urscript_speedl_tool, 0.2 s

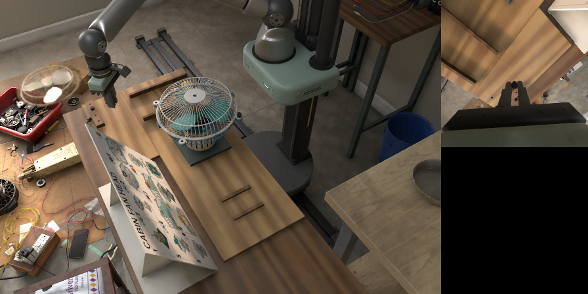R -390 842 937, -1 100 0, -27 0 -96, 12. Base. Camera 1797, -3 76 65, 100 4 0

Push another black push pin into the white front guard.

speedl(in_tool([0.209, 0.000, -0.114, 0.00, 0.00, 0.00]), a=5)
rq_move(255)
set_base([0.000, 0.000, 0.00])
